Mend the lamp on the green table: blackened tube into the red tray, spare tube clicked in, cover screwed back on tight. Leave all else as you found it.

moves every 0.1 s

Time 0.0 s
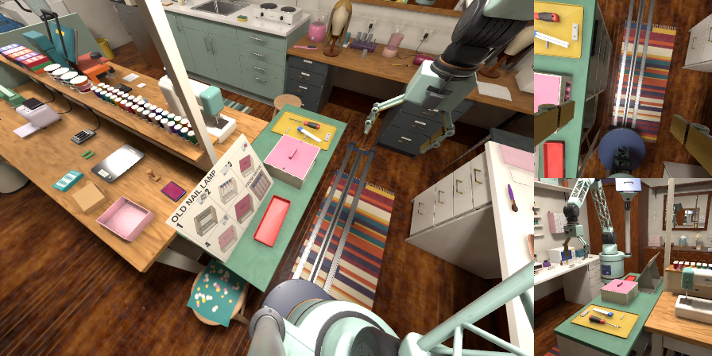C557 R616620363500600500587500451176e582456282

hold
B499500504
B497500516
B494500532
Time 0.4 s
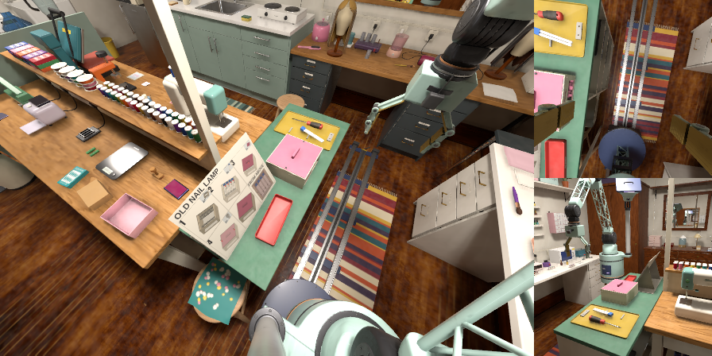C557 R616620363500600500587500451176e583456282

B490500548
B488500560
B486501569
B486502573
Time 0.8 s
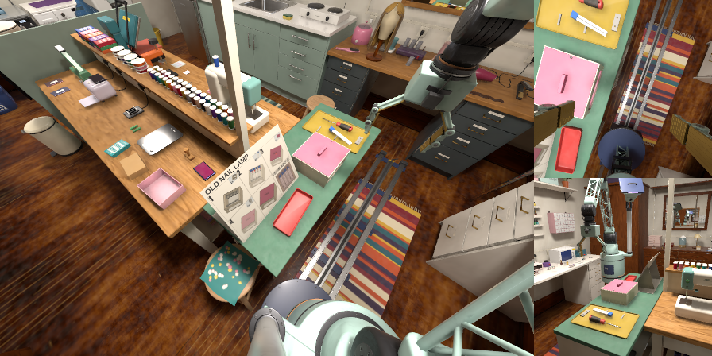C557 R616620363500600500587500451176e585456281

B486503572
B487503568
B489503560
B491503548
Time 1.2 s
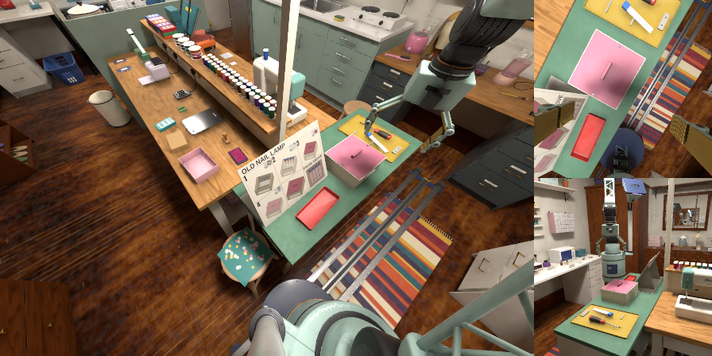C557 R616620363501600499587499451176e584456282

B494503533
B497502517
hold
hold
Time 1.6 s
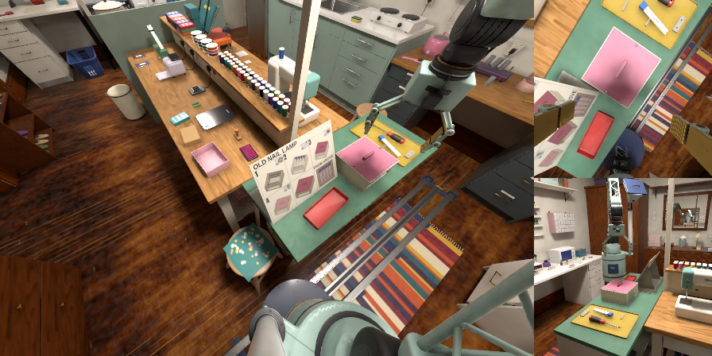C557 R616620363501600500587499451176e582456282

hold
hold
hold
R516506515503513504460
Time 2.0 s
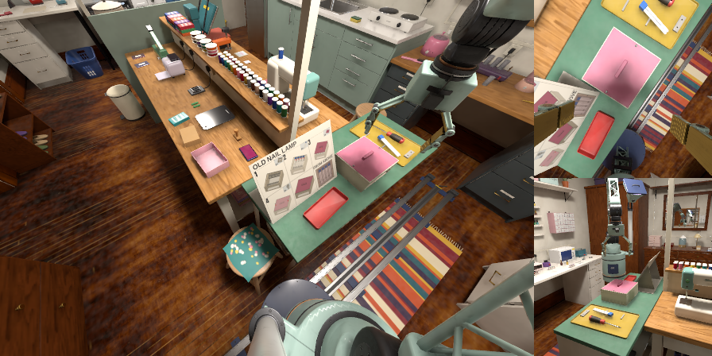C557 R616620363500600500586500450176e583456282

R532512531506526509460
R542517539508533513460
R541516539508533514500
R541515539509532513460
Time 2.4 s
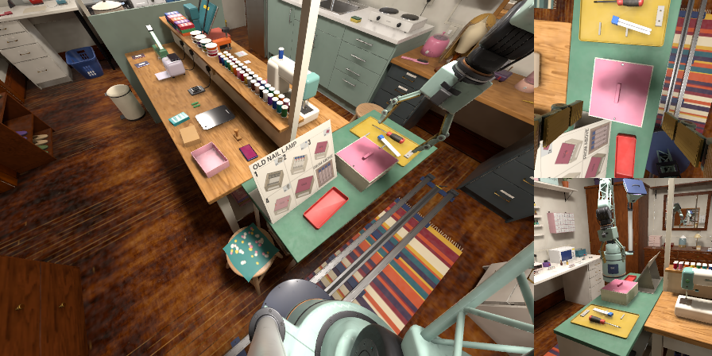C557 R632626379485598511553518417146e598465291

R541515539508531514460
R540515539508530516460
R541515539507528517460
R541516539507526517460
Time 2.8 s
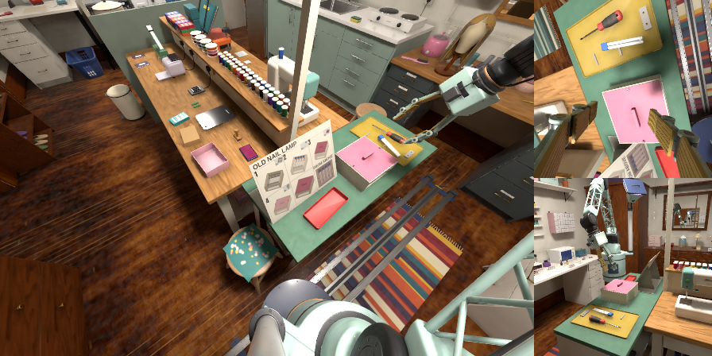C557 R648632395470592526510530405097e616477298

R540516539507525518460
R540515539507523518462
R541515539507520518500
R541516539508518518500
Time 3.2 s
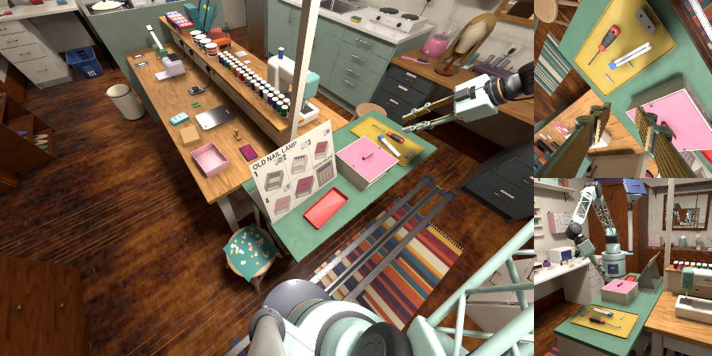C557 R665638411458581541473533409052e635494305

R540517539508517519500
R539521538508517520500
R537525536508516521500
R533530532509516521500
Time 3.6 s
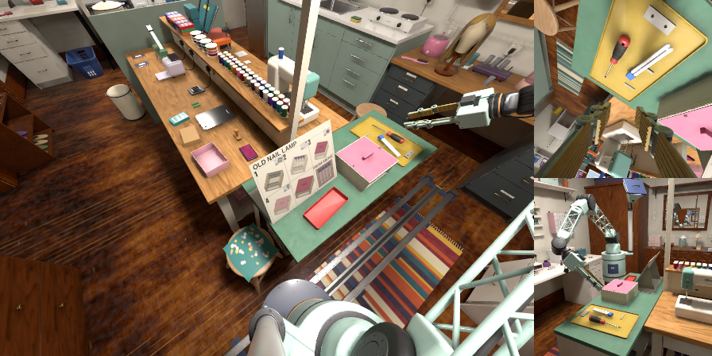C557 R680647426448565555447526420052e654518312

R529535528509515521500
R524539523508514522500
R521543520507513522500
R516542515507512520500
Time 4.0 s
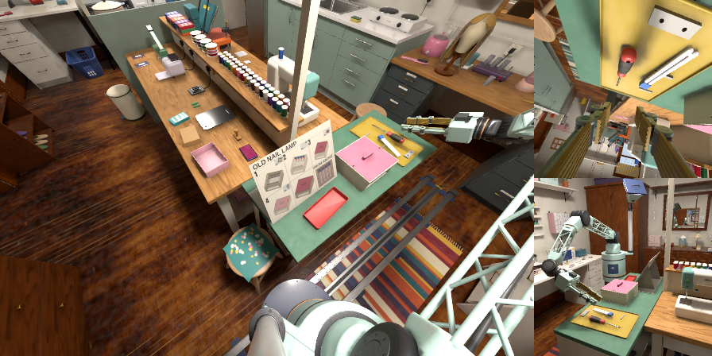C557 R690663435442545568428511431052e668548316

R511539511506510517500
R507533507505508513500
R505525504504506510500
R502515502503505506500
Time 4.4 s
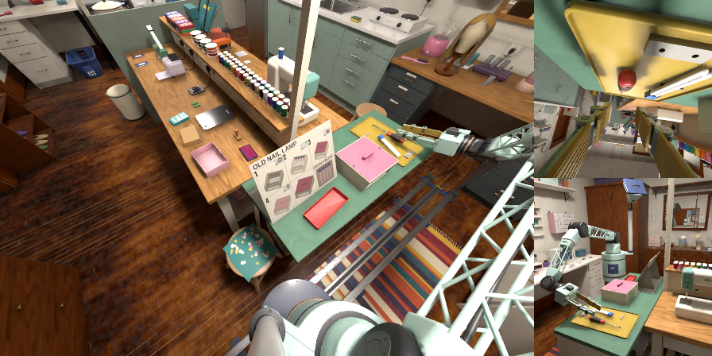C557 R693675438441531575422501438052e675569317

R502508502501503503500
R500504501501502502500
hold
hold
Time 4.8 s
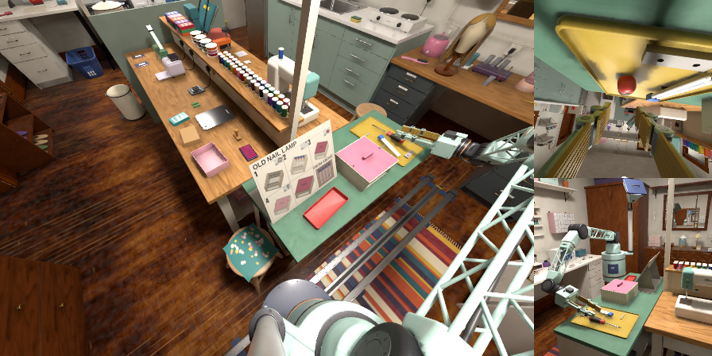C557 R693676438442529576420500440052e676572317

hold
hold
R501511500
R502521500
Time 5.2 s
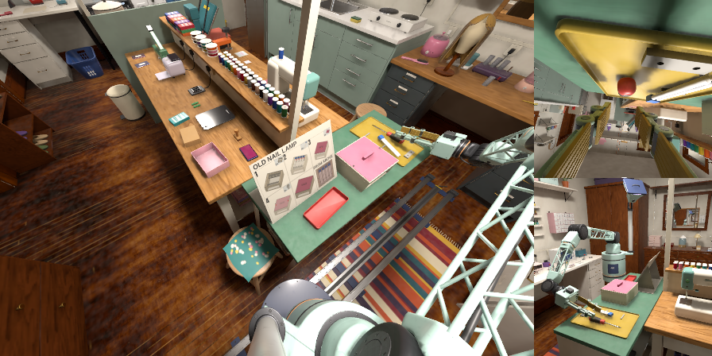C557 R693679438442529576420500440052e676573317

R501524500
R500518499500501500500
R500513500
R500512500
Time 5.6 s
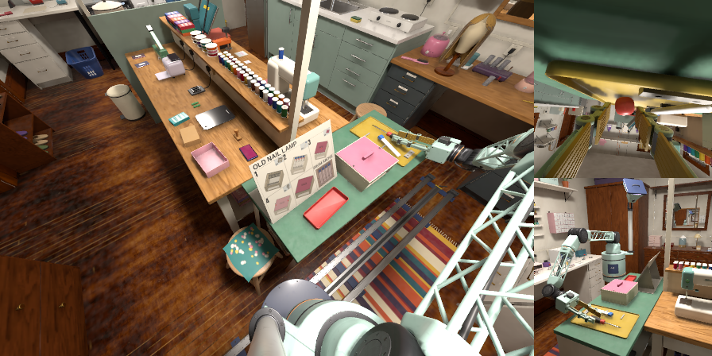C557 R693686438443529576420500440052e677580318

R500508500
hold
hold
hold
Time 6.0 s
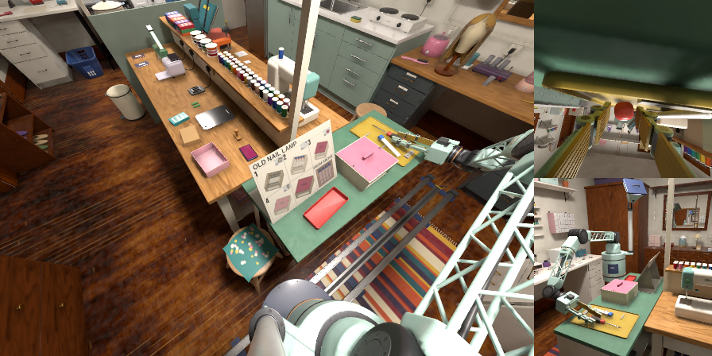C557 R693687438443529577420500440052e677581318

R500500500500500500460
R500500500500500500460
R500500500500500500460
R500500500500500500460
R500500500500500500461
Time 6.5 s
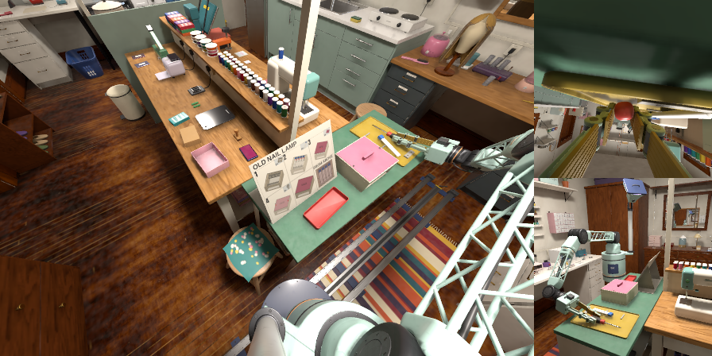C557 R693687438443529577420500440033e677581318

hold
hold
hold
R500490501497500497500
R499479502494499494500
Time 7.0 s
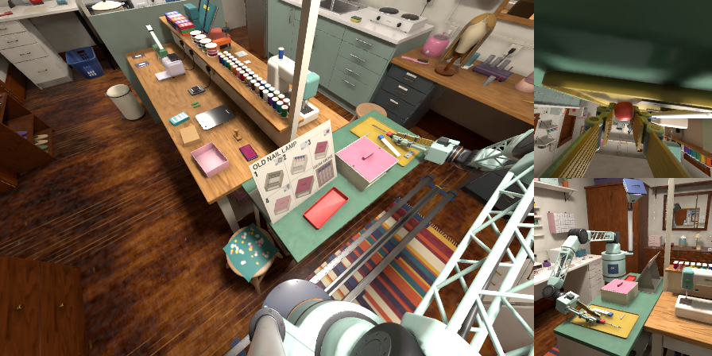C557 R693686438443530577420500440032e676579318

R499468501488498489500
R501464501483498485500
R501460501480497483500
R499458504478497481500
